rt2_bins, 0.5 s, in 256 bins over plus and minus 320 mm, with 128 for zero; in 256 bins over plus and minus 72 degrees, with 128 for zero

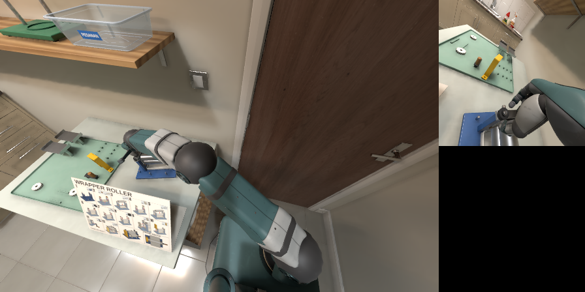R 324 702 164, -2 4 -100, 42 91 3, 19, tips 15 23 124, 15 71 125, 6 43 75. Base. Camera 12 189 803, 59 13 -80, 21 -98 0

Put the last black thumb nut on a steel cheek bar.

0 127 128 127 123 106 155 203 128 128 128 128 128 128 128 128 128 128 128 128
